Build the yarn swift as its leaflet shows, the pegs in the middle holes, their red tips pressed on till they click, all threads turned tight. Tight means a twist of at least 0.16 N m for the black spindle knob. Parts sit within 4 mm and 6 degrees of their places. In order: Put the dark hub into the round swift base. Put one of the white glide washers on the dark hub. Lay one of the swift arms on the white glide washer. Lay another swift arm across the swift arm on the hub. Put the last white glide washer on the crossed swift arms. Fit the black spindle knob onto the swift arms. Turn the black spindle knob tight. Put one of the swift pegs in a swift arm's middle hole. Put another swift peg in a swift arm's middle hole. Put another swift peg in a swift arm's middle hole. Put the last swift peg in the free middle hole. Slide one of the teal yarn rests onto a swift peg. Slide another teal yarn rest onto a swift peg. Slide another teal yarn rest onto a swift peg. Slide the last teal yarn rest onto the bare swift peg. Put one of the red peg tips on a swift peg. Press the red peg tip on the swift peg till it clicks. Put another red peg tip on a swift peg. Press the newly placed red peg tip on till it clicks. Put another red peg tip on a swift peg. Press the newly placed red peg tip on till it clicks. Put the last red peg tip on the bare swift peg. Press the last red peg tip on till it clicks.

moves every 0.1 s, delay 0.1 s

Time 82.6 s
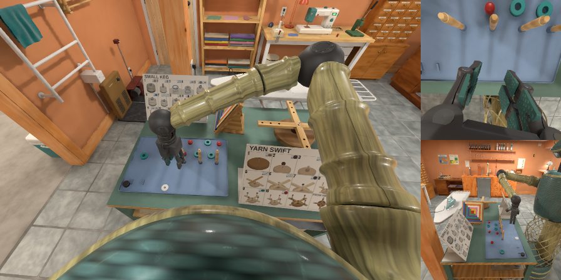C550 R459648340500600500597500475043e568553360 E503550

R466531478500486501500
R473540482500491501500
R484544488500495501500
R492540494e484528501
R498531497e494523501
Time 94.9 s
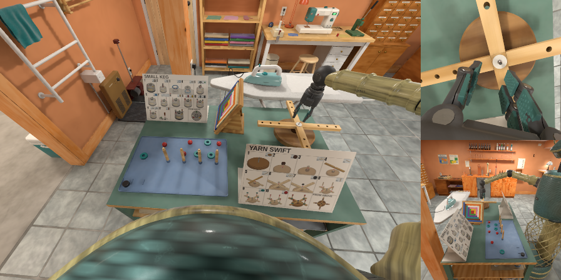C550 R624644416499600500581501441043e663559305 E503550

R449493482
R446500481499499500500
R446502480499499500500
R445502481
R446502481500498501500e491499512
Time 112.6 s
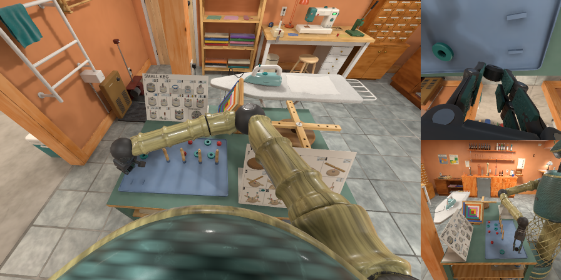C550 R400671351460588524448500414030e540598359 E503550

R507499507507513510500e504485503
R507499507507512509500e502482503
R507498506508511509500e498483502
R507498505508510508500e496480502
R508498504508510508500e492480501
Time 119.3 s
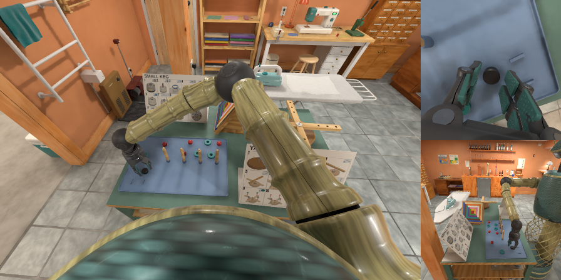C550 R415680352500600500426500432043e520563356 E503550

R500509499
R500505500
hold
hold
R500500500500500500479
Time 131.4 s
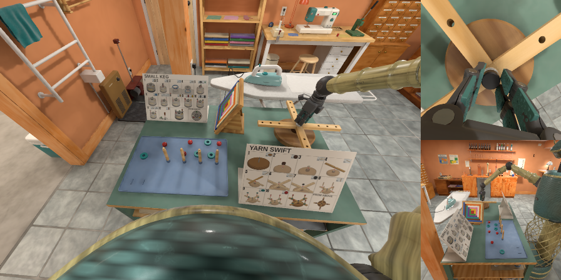C550 R634657419495600507586500551029e645531317 E503550

R500499499499508500500
R500499499499507500511
hold
hold
R499499499500500500500
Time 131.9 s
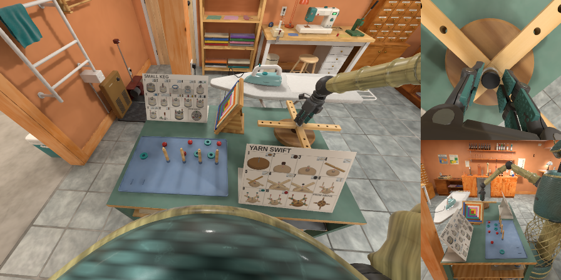C550 R634657419496600507591501540040e644529318 E503550

R499500500500496500500
R499500500500485500500
R499500500500473500500
R500500500500461500500
R500499500500453500500
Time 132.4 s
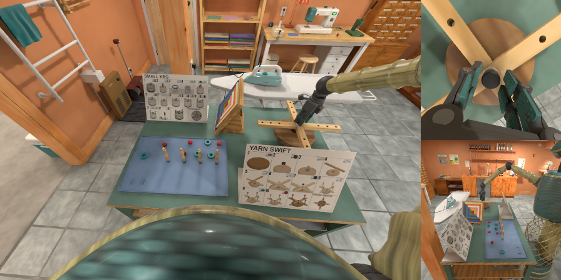C550 R634657419494600506576500565040e647534316 E503550

R500499500500449500500
R499499500500448500500
R499500500500448500500
R499500500500447500500
R499500500500447501500
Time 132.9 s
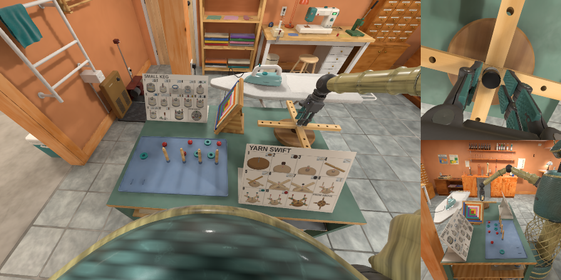C550 R635657419492600499491500600040e652543314 E503550

R499499500500446501500
R499499500500446500500
R499500500500447500500
R499500500500446500500
R499499500500446500500
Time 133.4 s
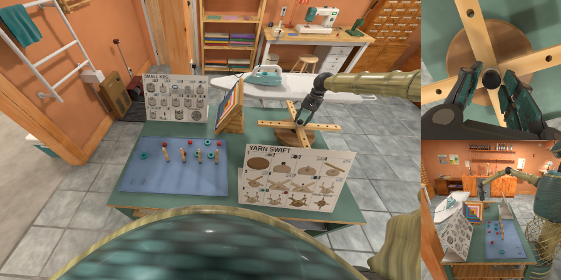C550 R635657419496600493412500547040e653549315 E503550

R499499500500447501500
R499499500500446501500
R499499500500447500500
R499500500500446500500
R499500500500446500500
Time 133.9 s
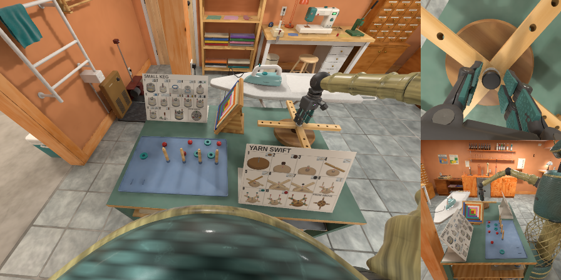C550 R634657419503600493413499451040e654552315 E503550

R499500499500446500500
R499499499500446500500
R499499500500447501500
R499499500500446501500
R499500499500446500500
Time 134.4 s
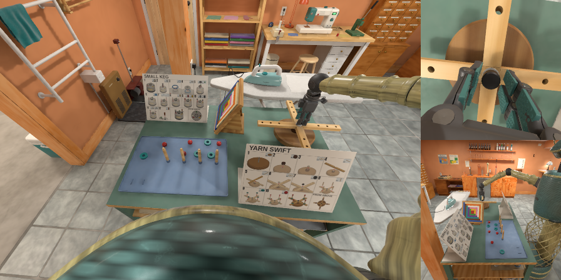C550 R634657419507600499494500400040e658554311 E503550

R499499500500448500500
R499499500500449500500
R499500499500449500500
R499500499500450500500
R500500499500458500500
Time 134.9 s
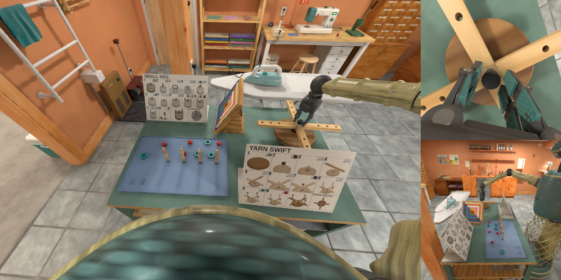C550 R634657419504600506579500439040e661556307 E503550

R500499500500469500500
R499499500500482500500
hold
R499499500500499500500
R499499500
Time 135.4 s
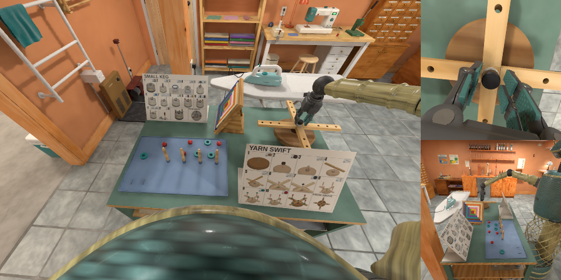C550 R634657419502600507597500474040e662557306 E503550

hold
R500500500496500501500
R500500500493500502485
R499500501494500502500
hold
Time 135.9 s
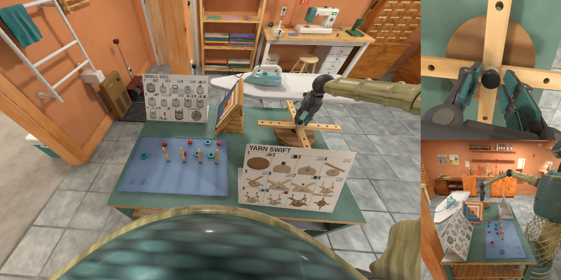C550 R634658419499600500597501474030e660558309 E503550

hold
R499499499500502499500
R500499499500511499495
R500499499500521500500
R500499499500534500500
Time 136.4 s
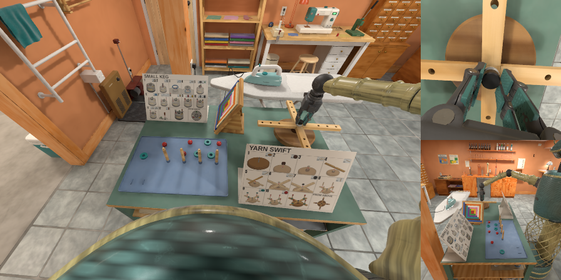C550 R635658419499600500591501459029e660558309 E503550

R499499499500545499500
R499499499500550499500
R499499499500552500500
R500499499500542500500
R499499499500528500500
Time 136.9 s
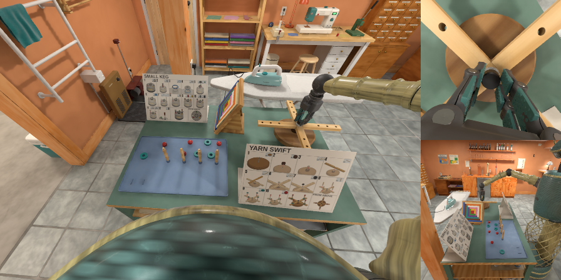C550 R634658419499600500530500405029e659555310 E503550

R499499499500520500500
R499499499500518500500
R499499499500517500500
R499499499500517500500
R499499500500517500500
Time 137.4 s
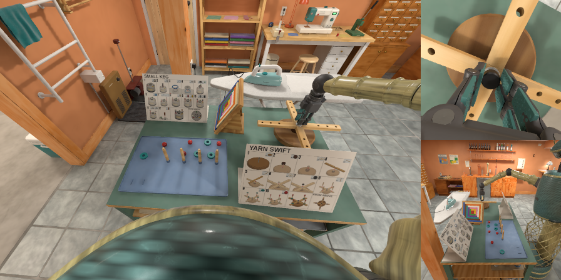C550 R634658419499600500496500400029e658554310 E503550

R499499500500517500500
R499499500500517500500
R499499499500517500500
R499499499500517500500
R499499500500517500500
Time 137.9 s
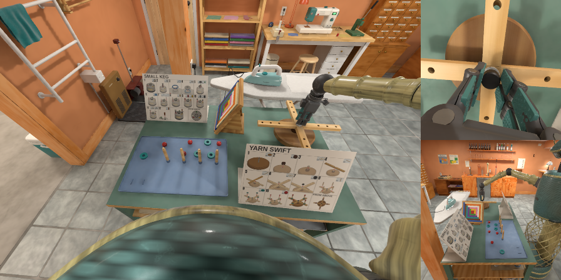C550 R634658419499600500465500406029e658552311 E503550

R499499500500523499500
R499499500500537499500
R500499500500548500500
R500499500500553500500
R500499500500553500500
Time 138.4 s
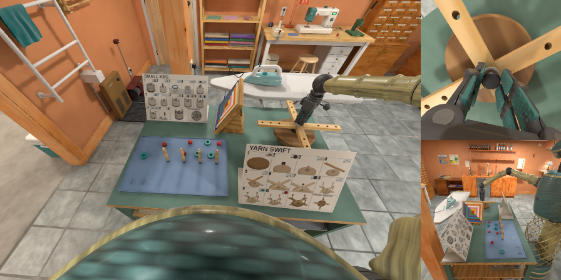C550 R634658419499600500412499452029e656549312 E503550

R500499500500554500500
R500499500500549499500
R500499500500534499500
R500499500500523500500
R500499500500518500500
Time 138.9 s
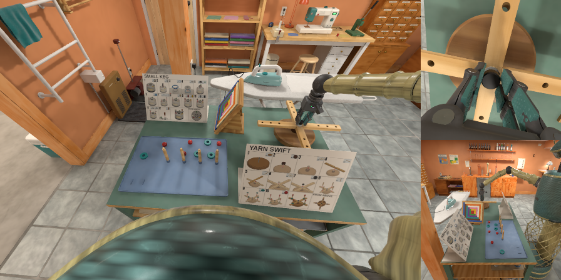C550 R634658419499600500403499525029e654546313 E503550

R500499500500518499500
R500499500500518499500
R500499500500522500500
R500499500500535500500
R500499500500547499500
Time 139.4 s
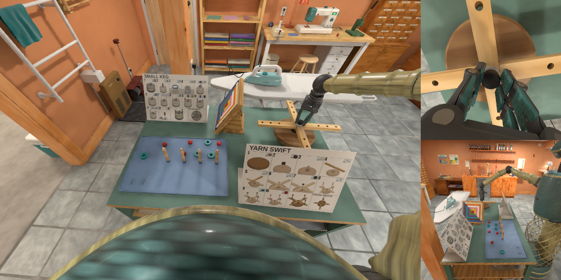C550 R634658419499600500423499564029e653544314 E503550

R500499500500553499500
R500499500500553499500
R500499500500553499500
R500499500500554499500
R499499500500493500500
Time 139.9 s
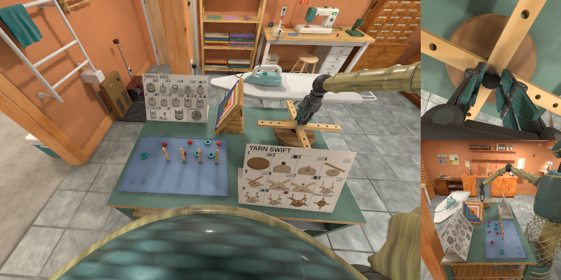C550 R634658419499600501511499599029e648537317 E503550

hold
hold
hold
hold
R500500500500505500500
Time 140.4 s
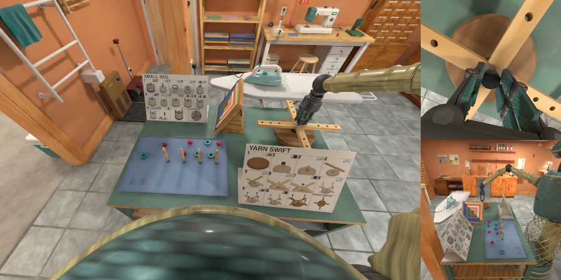C550 R634658419499600501484499599029e650539316 E503550

R500500500500510500500
R500499500500512500500
R499499500500512500500
R499499500500508500500
hold
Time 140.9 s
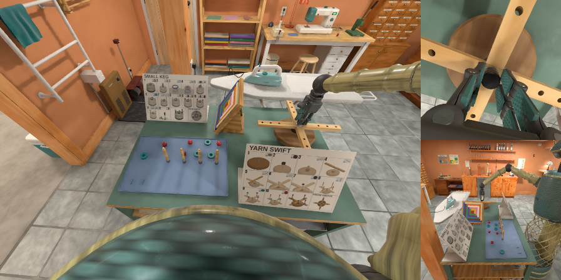C550 R634658419499600501502499600029e648538317 E503550

hold
R500499500500511500500
R500499500500524500500
R500499500500538499500
R499499500499548499500
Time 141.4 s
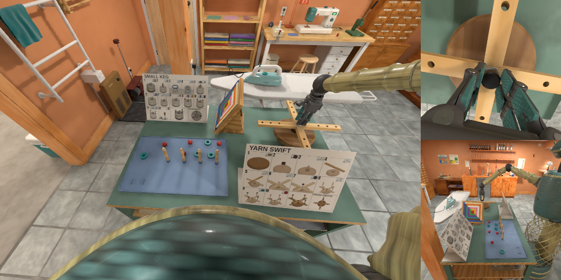C550 R634658419499600501534500594029e646536318 E503550

R500499500499553500500
R500499500500552500500e483484509
R500499499499543500500
R500499499499531499511
R500499499499517499500
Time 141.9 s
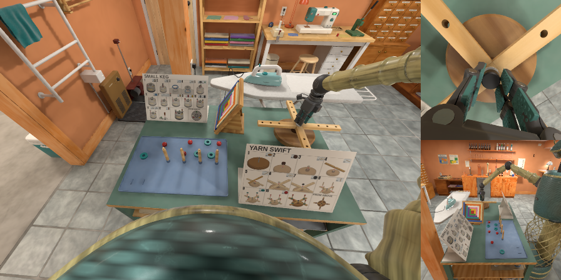C550 R634658419499600501592501539030e639529322 E503550

hold
hold
R499500500500498500500
R499500500500489500500
R499499500500477500500
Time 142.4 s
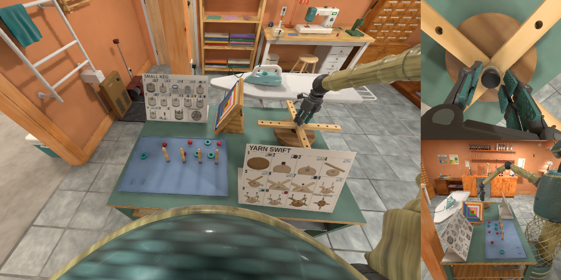C550 R634658419499600500592501540040e639529322 E503550

R499499500501463500500
R500500500501452500500
R500500499500447500500
R499500500500446500500
R499499500500447500500
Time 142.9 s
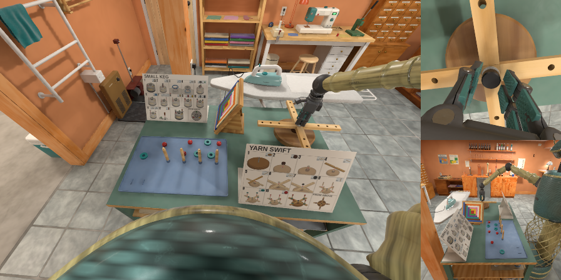C550 R634658419499600500530500595040e646536318 E503550

R499500500500446500500
R499500500500446500500
R499500500501446501500
R499500499501446501500
R499499499501446500500
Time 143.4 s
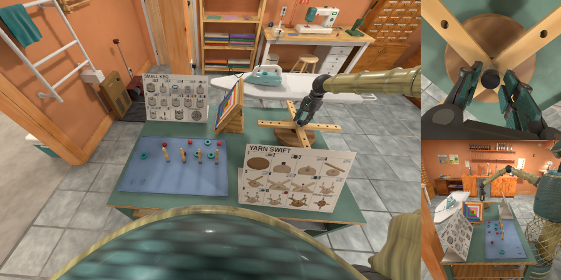C550 R634658419499600501436498577040e652543314 E503550

R499499499500446500500
R499500500500446500500
R500500501500446500500
R499500500501447500500
R499499500501447500500
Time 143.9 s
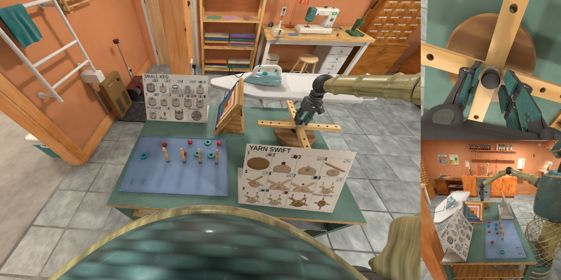C550 R634658419499600501401499488040e656549312 E503550

R499499499500446500500
R499499499500447500500
R499500500501448500500
R499499500501449500500
R500500499500448500500
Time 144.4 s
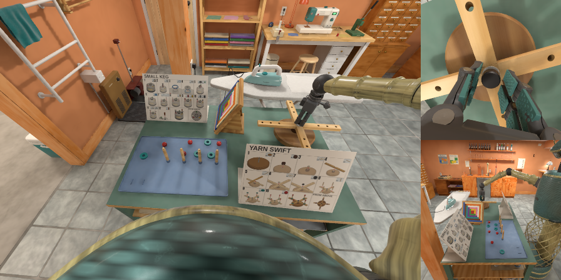C550 R634658419499600501455500411040e658553310 E503550

R499499500500449500500
R499499500500449500500
R499499500500449500500
R500500500500449500500
R499500500501449500500
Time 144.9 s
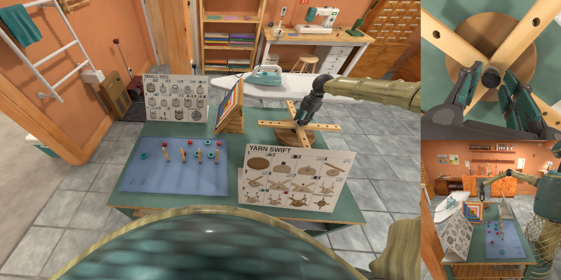C550 R634658419498600500547501412040e659557310 E503550

R499500500501449500500
R499499500500454500500
R499499500500464500500
R499499500500477500500
R499499499500490500500
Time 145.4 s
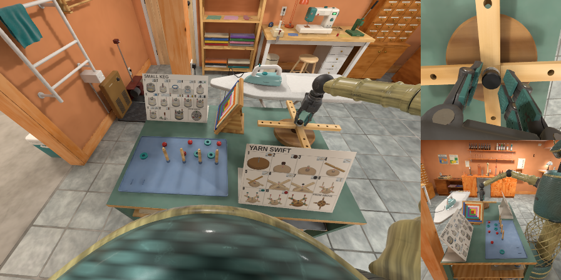C550 R634658419499600500594501465040e660559309 E503550

hold
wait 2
R500499500500500499500
R500499500500500499485
hold
hold
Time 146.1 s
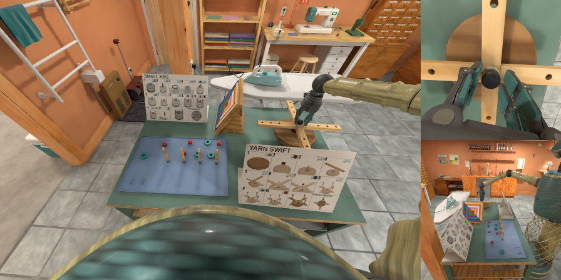C550 R634658419499600500594501467034e660559309 E503550

hold
R500500500500502500500
R500500500500511500495
R500500500500523500500
R499500500500536499500
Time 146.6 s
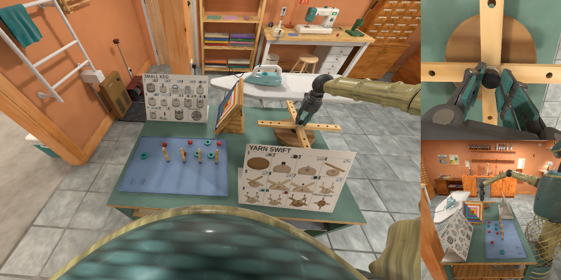C550 R635658419499600500590501457029e660558309 E503550

R499500500500544499500
R500500500500538500500
R499499500500482500500
hold
hold
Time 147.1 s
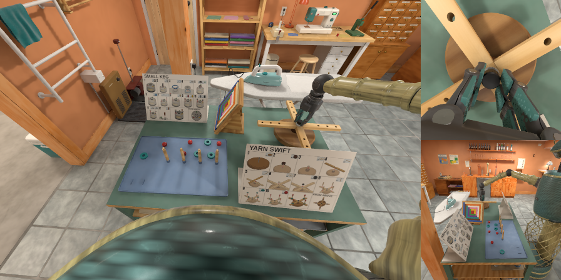C550 R634658419499600500574500432029e660558309 E503550

hold
hold
R499499500500505500500
R499499500500510500500
R499499500500512500500
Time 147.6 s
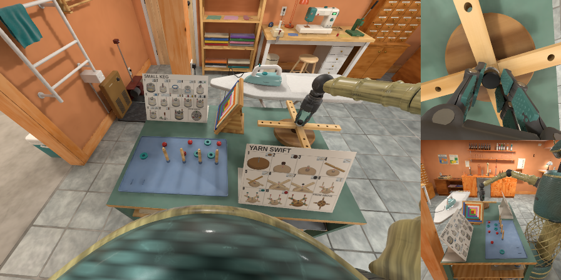C550 R634658419499600500575500434029e659557310 E503550

R499499500500512500500
R499499500500508500500
hold
hold
R499499500500510500500
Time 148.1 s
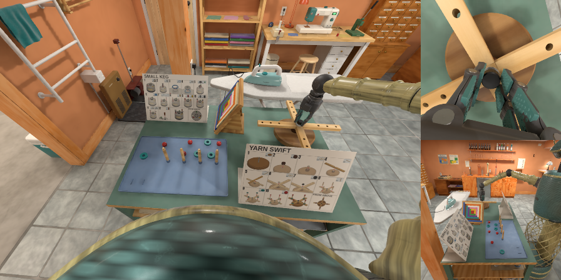C550 R634658419499600500566500425029e659557310 E503550

R499499500500523500500
R499499500500536499500
R499499500500546499500
R500500500500550500500
R500500500500551500500
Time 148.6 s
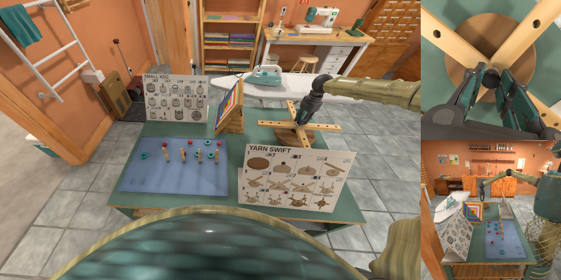C550 R634658419499600500512500401029e658555310 E503550

R500500500500552500500
R499500500500552500500
R499500500499552499500
R499500500499552499500
R499499499500552500500
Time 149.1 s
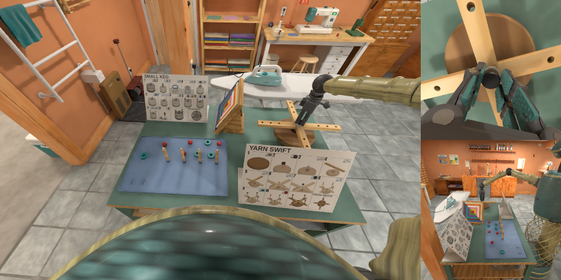C550 R634658419499600500426499433029e656551312 E503550

R500499499500552500500
R500499499500551500500
R499499499500551499500
R499499500499552499500
R499499500499552500500
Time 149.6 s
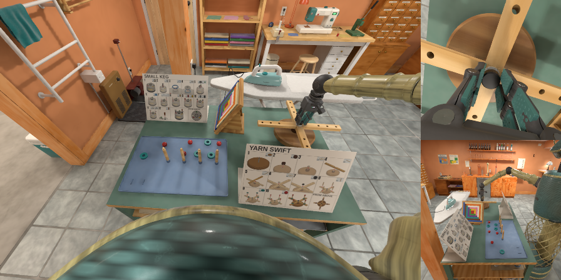C550 R634658419499600500403499523029e654547313 E503550

R499499499500552499500
R500499499500551499500
R500499499499551499500
R500499499499552499500
R499499499500552499500
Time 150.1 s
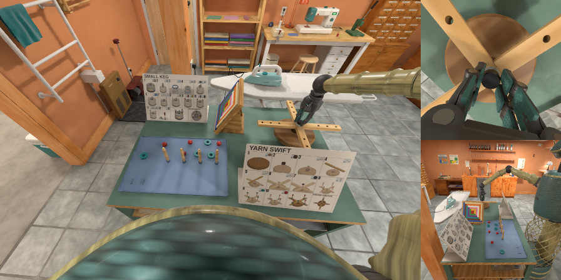C550 R634658419499600500463499593029e651541315 E503550

R499499499500551499500
R500499500499551499500
R500499499499552500500
R500499499499552499500e484484509
R500499499499549499500
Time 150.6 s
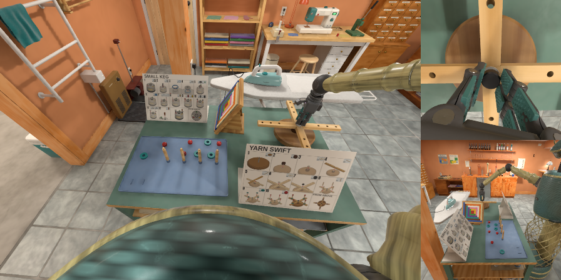C550 R634658419499600501555500584029e645534319 E503550

R500499500499541499500
R500499500500530500511
R500499499500516500500
hold
hold
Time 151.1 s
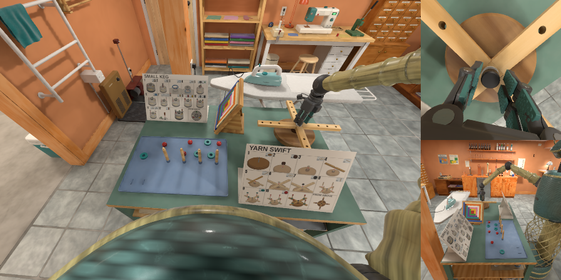C550 R634658419499600500591501542040e641531321 E503550

R499499501500498500500
R499499500500489500500
R499500499500477500500
R500500499500463500500
R499500500500452500500
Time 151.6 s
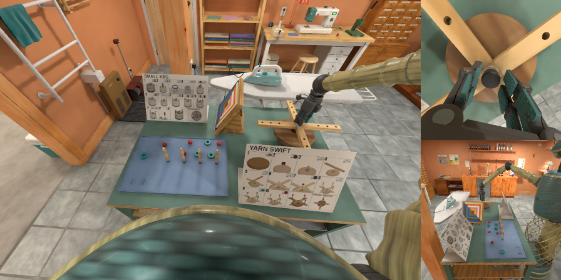C550 R634658419499600500578501562040e644533319 E503550

R499500500500447500500
R499499500500446500500
R499499500500447500500
R499499500500447501500
R499500500500446501500
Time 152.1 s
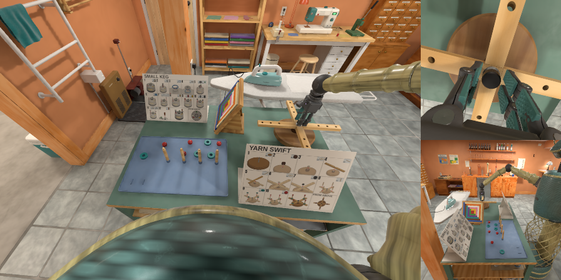C550 R634658419499600500492500600040e650541316 E503550

R500500500500446500500
R500500500501447500500
R499500499500446501500
R499499499500446501500
R499499500500446500500
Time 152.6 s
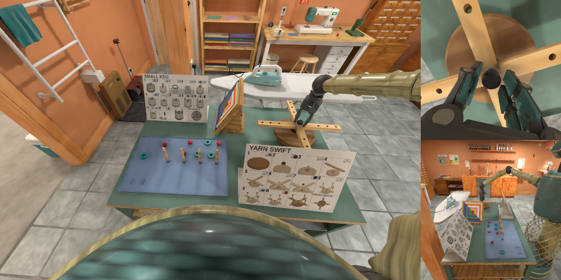C550 R634658419499600500412499547040e654547313 E503550

R499500500500447500500
R499500500500446500500
R499499500500446501500
R499500500500446501500
R500499500500447501500
